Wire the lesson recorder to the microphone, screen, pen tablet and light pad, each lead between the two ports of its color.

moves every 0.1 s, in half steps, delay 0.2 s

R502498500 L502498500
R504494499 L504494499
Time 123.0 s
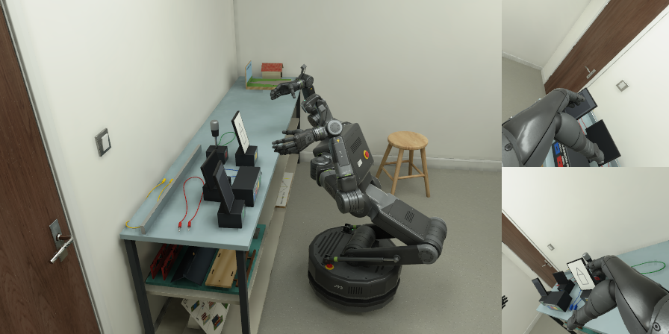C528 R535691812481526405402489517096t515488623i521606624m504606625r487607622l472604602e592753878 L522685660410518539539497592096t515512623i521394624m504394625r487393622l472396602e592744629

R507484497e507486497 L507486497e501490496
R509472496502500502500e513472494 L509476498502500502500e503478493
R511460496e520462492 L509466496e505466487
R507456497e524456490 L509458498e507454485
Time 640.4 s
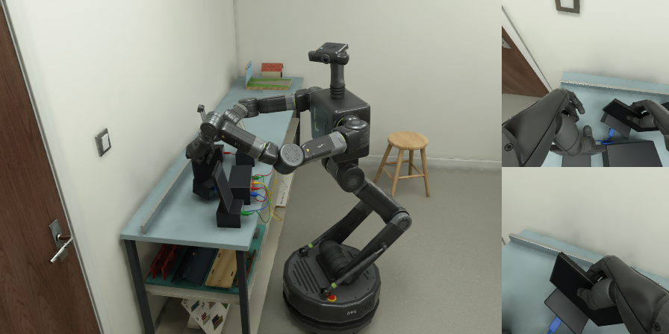C528 R441720683492596475407502537005t517540623i519561625m503558625r488554621l473554608e490687761 L443689638519577561592464516013t517473607i517433608m506456574r490460566l479461559e527680605

R504484503
hold
hold
R504486501500496500500
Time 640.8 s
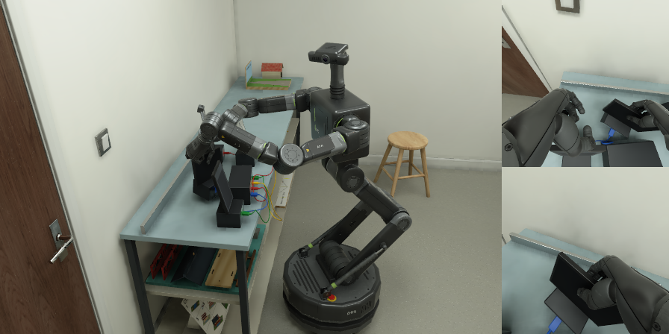C528 R441720683493597475407503537005t517540623i519561625m503558625r488554621l473554608e490687761 L443690638519577561592464516013t517473607i517433608m506456574r490460566l479461559e527680605

R506488499502490498500
R506492499505486497500
R508494500505486497500
R506496499505488497500e501498504
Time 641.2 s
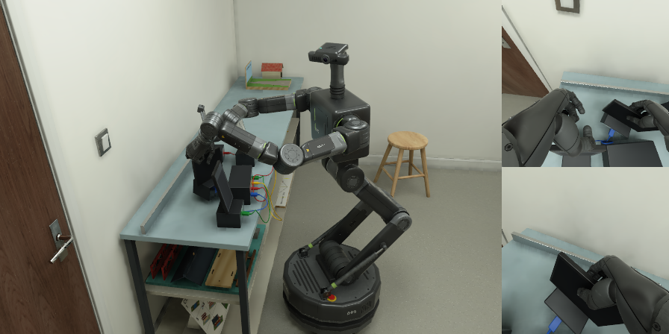C528 R441720682495597476406503533005t517540623i519561625m503558625r488554621l473554608e490687761 L443690638519577561592464516013t517473607i517433608m506456574r490460566l479461559e527680605

R506498501502492498500
R506498501
R504498503500498498500
R497496506499498496500e500500500
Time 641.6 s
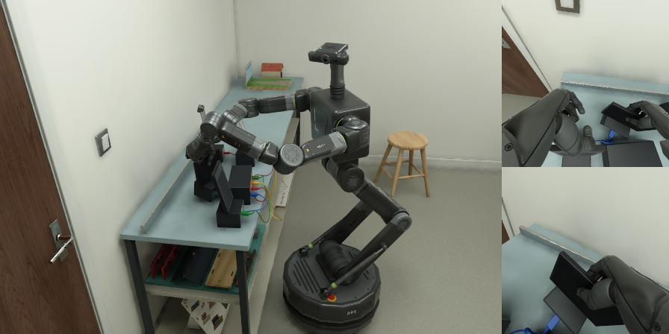C528 R441722682498597478404504526004t518540623i519561625m503558625r488554620l473554608e490688762 L443690638519577561592464516013t517473607i517433608m506456574r490460566l479461559e527680605

R492498509496500491500e501500504
R487500514494500489500e501502506
R485502513492500486500e501504504
R487506514494500487500e502504502
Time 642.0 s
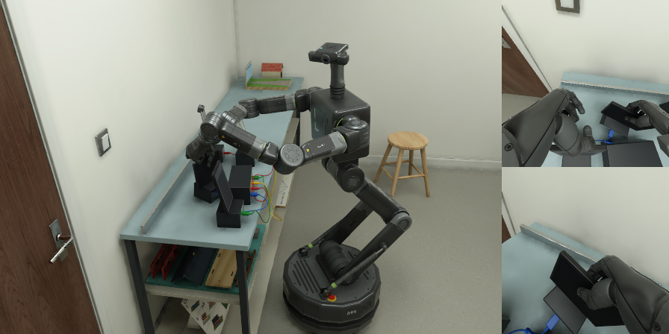C528 R440724683501597475404508526004t518540623i519562625m503558625r488553620l473554608e491688763 L444690638519577561592464516013t517473607i517433608m506456574r490460566l479461559e527680605

R489506512494500487500e502502502
R494504511496500489500e500502500
R496502509498500491500e500502500
Rt503539475i501473488r500497499e500502498
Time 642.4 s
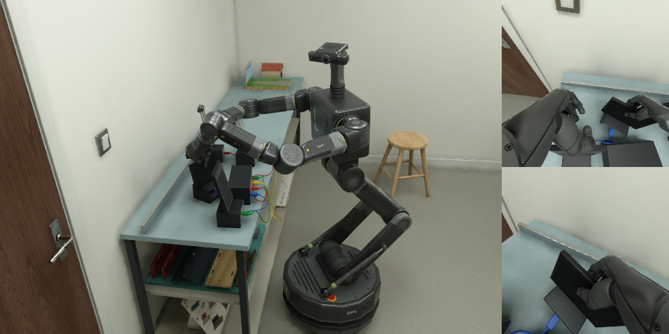C528 R437725685508596472404515525004t518540623i519562625m503558625r488553620l473554608e491689764 L443690638519577561592464516013t517473607i517433608m506456574r490460566l479461559e527680605

R506498503
hold
hold
hold
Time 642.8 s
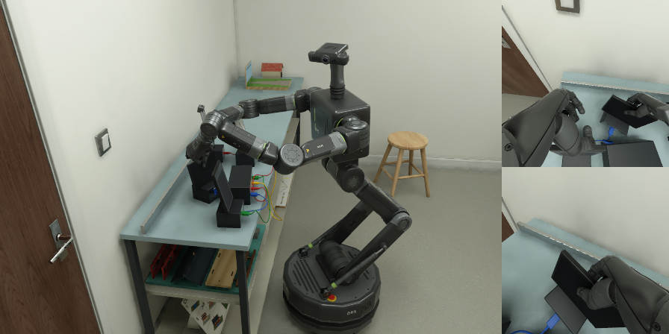C528 R435726685510595470405518525004t518541623i517562625m503557625r488552620l473554608e491689764 L444690638519577561592464516013t517473607i517433608m506456574r490460566l479461559e527680605

R508496502
R508492502
R510490502
R513488505500498498500
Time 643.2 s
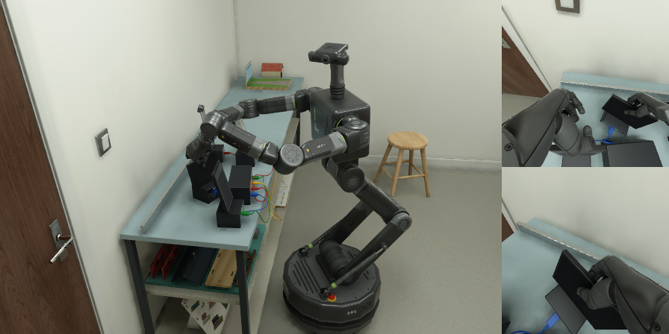C528 R435726685510595470405518525004t518541623i517562625m503557625r488552620l473554608e491689764 L443690638519577561592464516013t517473607i517433608m506456574r490460566l479461559e527680605

R515488507500496498500
R517490509
R517494509499496496500
R517498507501496496500
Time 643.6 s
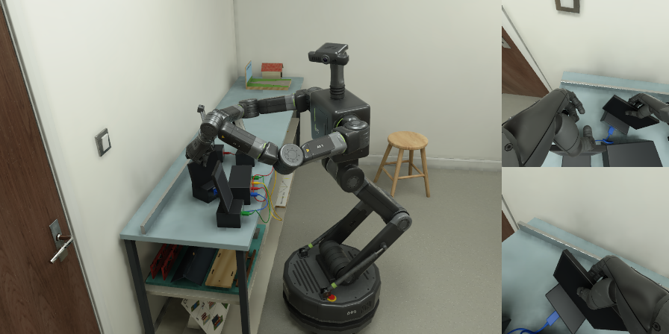C528 R436725686511595471404518524004t518541623i517562625m503557625r488552620l473554608e491689765 L443690638519577561592464516013t517473607i517433608m506456574r490460566l479461559e527680605

R515502505501496496500t502539475
R514506503
R512508502
R512510502t501538475i503472487
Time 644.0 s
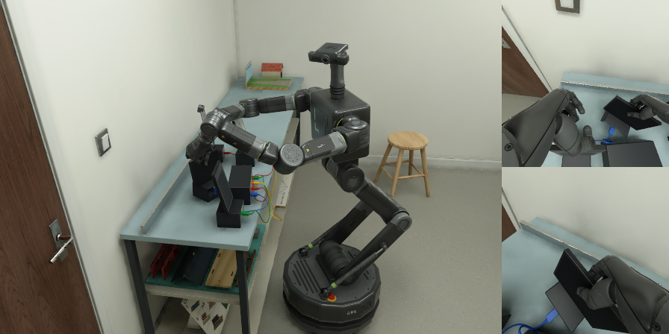C528 R437724687511595471404518522004t519541623i517563625m503557625r488552620l473554608e491689767 L444690638519577561592464516013t517473607i517433608m506456574r490460566l479461559e527680605

R512510502
hold
hold
hold
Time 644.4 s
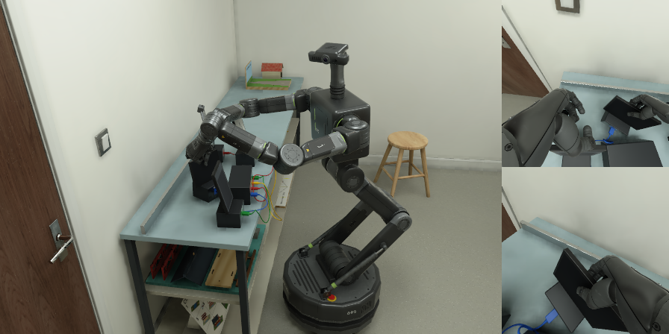C528 R437725687511595470404518522004t520541623i520563625m503557625r488552620l473554608e491690767 L443690638519577561592464516013t517473607i517433608m506456574r490460566l479461559e527680605

R514502501
R514494501t499538476i499472488
R512488500501498496500
R510482502
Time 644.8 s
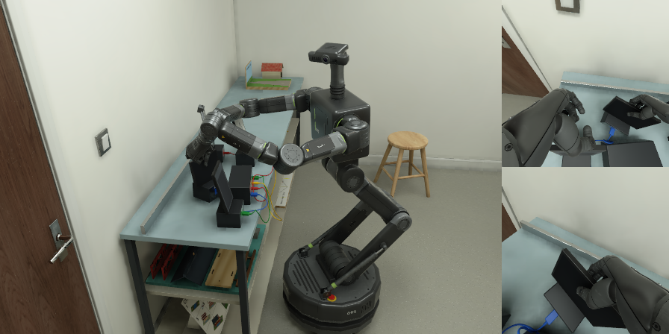C528 R437725687511595470404518522004t520541623i520563625m503557625r488552620l473554608e491690767 L443690638519577561592464516013t517473607i517433608m506456574r490460566l479461559e527680605

R510476502500496498500e500486502
R507472503500494500500t499540475i497474489e500486502
R506474503500492500500t503540474r501496499e500488502
R503478505e500492502
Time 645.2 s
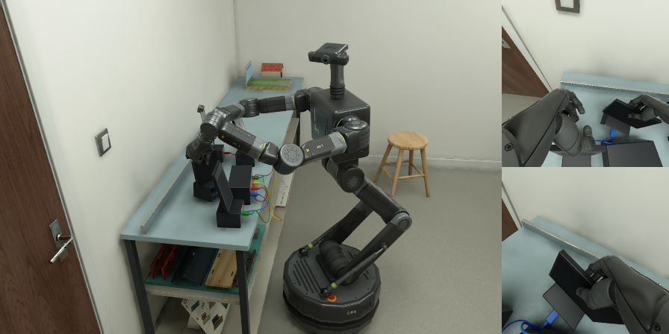C528 R439724687513595471404519521004t520540623i523562625m503557625r487553621l473554608e491689767 L443690638519577561592464516013t517473607i517433608m506456574r490460566l479461559e527680605

R504486503500496498500e500496500
R502488502e500498498
R502494500e500500498
R504500501e502506500
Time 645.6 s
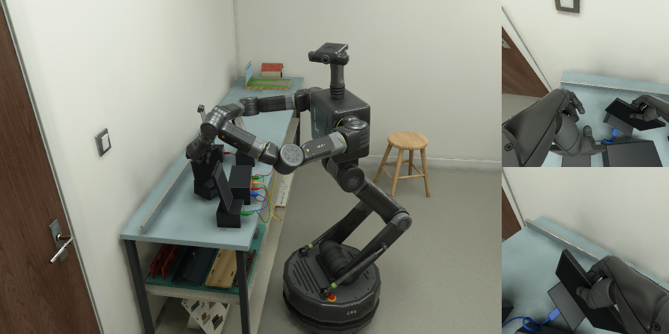C528 R439722688514595472403519517003t520541623i517563626m503557625r488551620l473554608e491688768 L444690638519577561592464516013t517473607i517433608m506456574r490460566l479461559e527680605

R504504501e502506500
R504504501e502504500
R506508503e500504498
R507510503e502506500
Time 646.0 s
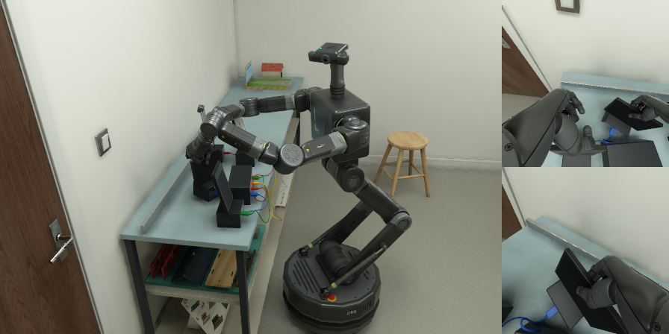C528 R439724687513595472403518516003t520542623i517563626m503557625r488551620l473554608e491689768 L443689638519577561592464516013t517473607i517433608m506456574r490460566l479461559e527680605

R510512502e502508500
R510514502e502508500
Rt500537476i503472488m502488494e500506498
hold
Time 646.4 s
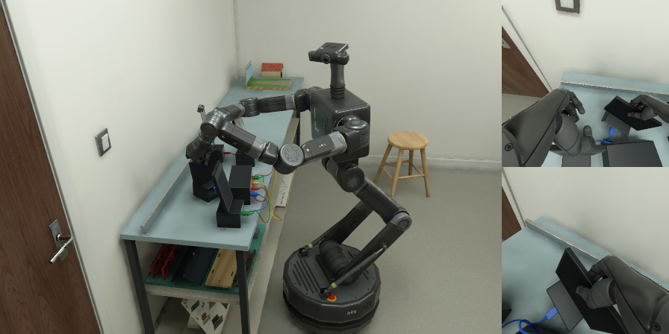C528 R438724687512595471403518517002t521543622i517564626m503557625r488550620l473554608e491689768 L443690638519577561592464516013t517473607i517433608m506456574r490460566l479461559e527680605

hold
hold
hold
R514500501
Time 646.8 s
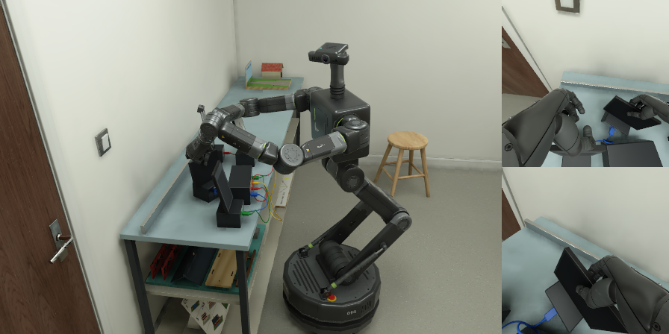C528 R438725688512595471403518517003t522543622i520564626m504558625r488551620l473554608e491689768 L443690638519577561592464516013t517473607i517433608m506456574r490460566l479461559e527680605

R514492501
R514482501
R510472500
R508464500498496498500
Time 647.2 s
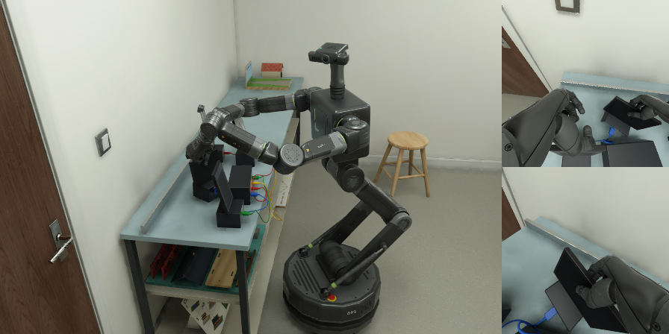C528 R438724688513595472403518517003t522543623i520564626m504558625r488551620l473554608e491689768 L443690638519577561592464516013t517473607i517433608m506456574r490460566l479461559e527680605

R506458501498494500500t501538475
R505460505498492500500
R507466505500488500500
R505468505500488500500
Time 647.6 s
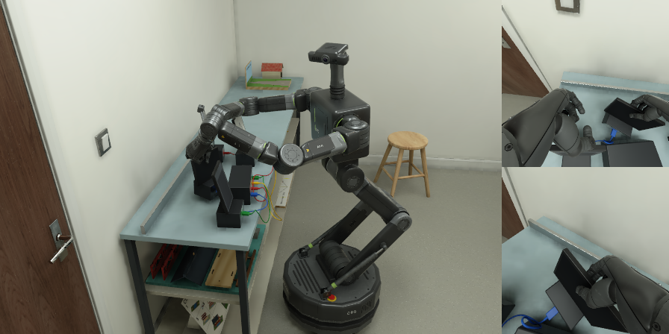C528 R440720687515595472403519514004t522542623i520564626m504558625r488551620l473554608e491687768 L444689638519577561592464516013t517473607i517433608m506456574r490460566l479461559e527680605

R506474503498490500500
hold
hold
hold
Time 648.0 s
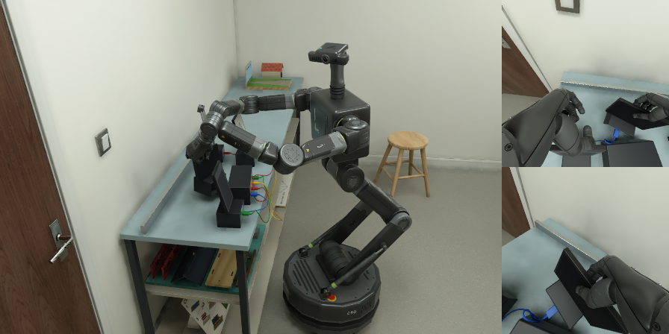C528 R440717688516595473402519507004t522542623i520564626m504558625r488551620l473554608e491686769 L443690638519577561592464516013t517473607i517433608m506456574r490460566l479461559e527680605

hold
hold
R504484501
R506484501
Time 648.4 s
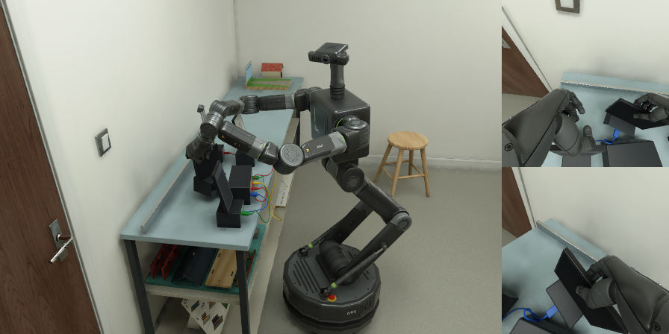C528 R440717688517595473402519507004t522542623i520564626m504558625r488551620l473554608e491686769 L443690638519577561592464516013t517473607i517433608m506456574r490460566l479461559e527680605

hold
hold
hold
R506490501
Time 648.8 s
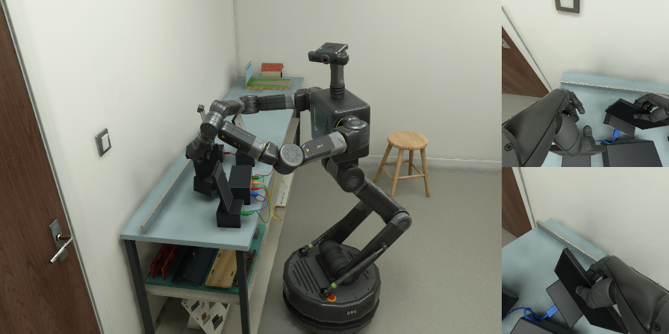C528 R440717688517595473402519507004t522542623i520564626m504558625r488551620l473554608e491686769 L443690638519577561592464516013t517473607i517433608m506456574r490460566l479461559e527680605

R510496502
R510504502
R509506504e502508502
R507506503e502506502
R504504501e502502502
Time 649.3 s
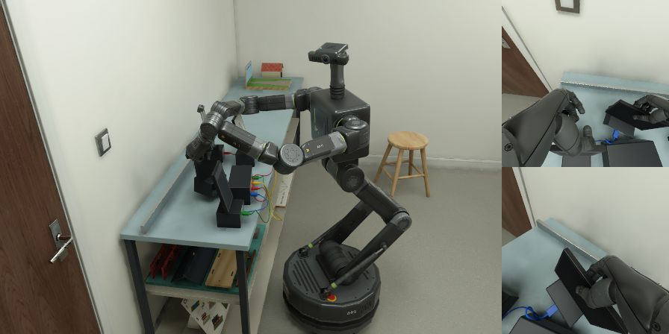C528 R441718688516595473402519507004t522542623i520564626m504558625r488551620l473554608e491687770 L443690638519577561592464516013t517473607i517433608m506456574r490460566l479461559e527680605

R504502501500498498500e500502498
R502498500e499502494
R500498498499498496500e498500491
R497498495499498494500e497498485
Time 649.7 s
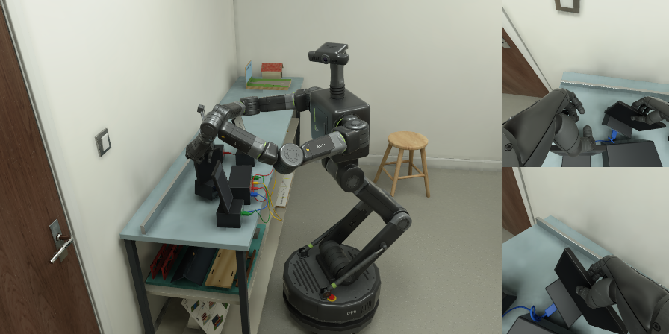C528 R441722688517595473402519507004t522542623i520564626m504558625r488551620l473554608e492689770 L443690638519577561592464516013t517473607i517433608m506456574r490460566l479461559e527680605

R495500495500498492500e497498483
R495502495502500490500
R497504495502500490500
R499504496502498492500
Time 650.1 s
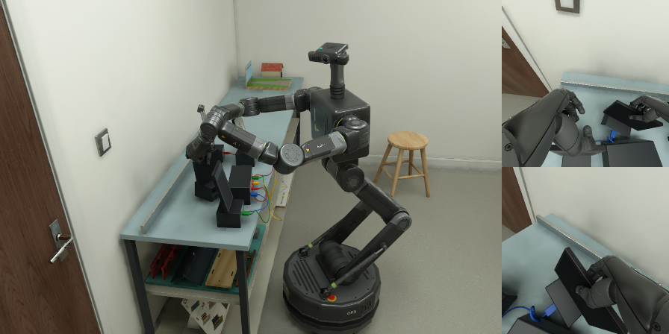C528 R440724687520594473403522506003t522542623i520564626m504558625r488550620l473554608e491689769 L443689638519577561592464516013t517473607i517433608m506456574r490460566l479461559e527680605

R500504498502498492500
R502504498
hold
R508502502
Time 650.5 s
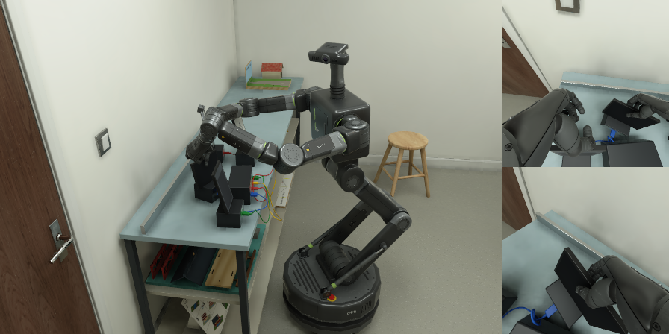C528 R438725686524594474404526506003t522542623i520564626m504558625r488550620l473554608e491688765 L443690638519577561592464516013t517473607i517433608m506456574r490460566l479461559e527680605

hold
hold
R504486503500500500500
hold
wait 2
